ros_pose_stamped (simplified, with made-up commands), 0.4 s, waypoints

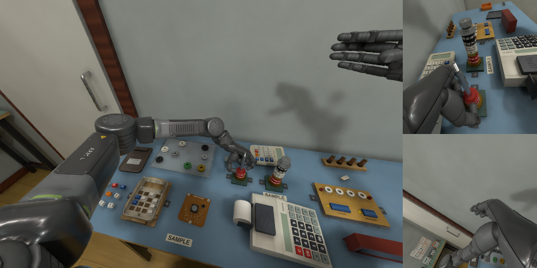R 461 -114 505, -19 98 -3, 98 19 -1, 96, tips 15 -12 123, 21 106 124, 4 106 125, -13 107 122, -28 104 102. L 495 22 49, -35 -20 -92, -50 87 0, 24, tips 17 -20 107, 16 -74 108, 7 -43 71, -10 -40 61, -22 -39 56. Camera 104 30 567, 70 28 -65, 36 -93 -2
right_pose: {position: {x: 0.4614, y: -0.1140, z: 0.5049}, orientation: {x: -0.458, y: -0.553, z: -0.439, w: 0.540}}
right_gripper: {position: 0.0960}
right_thumb: {thumb_x: 0.0149, thumb_y: -0.0120, thumb_z: 0.1231}
right_index: {index_x: 0.0211, index_y: 0.1056, index_z: 0.1242}
right_middle: {middle_x: 0.0039, middle_y: 0.1063, middle_z: 0.1253}
right_ring: {ring_x: -0.0125, ring_y: 0.1067, ring_z: 0.1216}
right_little: {little_x: -0.0281, little_y: 0.1043, little_z: 0.1022}
left_pose: {position: {x: 0.4948, y: 0.0215, z: 0.0494}, orientation: {x: 0.251, y: -0.946, z: 0.052, w: 0.197}}
left_gripper: {position: 0.0238}
left_thumb: {thumb_x: 0.0169, thumb_y: -0.0197, thumb_z: 0.1070}
left_index: {index_x: 0.0163, index_y: -0.0741, index_z: 0.1080}
left_middle: {middle_x: 0.0066, middle_y: -0.0430, middle_z: 0.0705}
left_ring: {ring_x: -0.0098, ring_y: -0.0405, ring_z: 0.0612}
left_little: {little_x: -0.0216, little_y: -0.0390, little_z: 0.0558}

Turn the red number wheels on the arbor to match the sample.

right_pose: {position: {x: 0.4614, y: -0.1141, z: 0.5049}, orientation: {x: -0.458, y: -0.553, z: -0.439, w: 0.540}}
left_pose: {position: {x: 0.4955, y: 0.0220, z: 0.0514}, orientation: {x: 0.251, y: -0.946, z: 0.052, w: 0.197}}
left_gripper: {position: 0.0242}
left_thumb: {thumb_x: 0.0168, thumb_y: -0.0205, thumb_z: 0.1071}
left_index: {index_x: 0.0165, index_y: -0.0738, index_z: 0.1080}
left_middle: {middle_x: 0.0066, middle_y: -0.0431, middle_z: 0.0745}
left_ring: {ring_x: -0.0098, ring_y: -0.0404, ring_z: 0.0649}
left_little: {little_x: -0.0215, little_y: -0.0391, little_z: 0.0594}
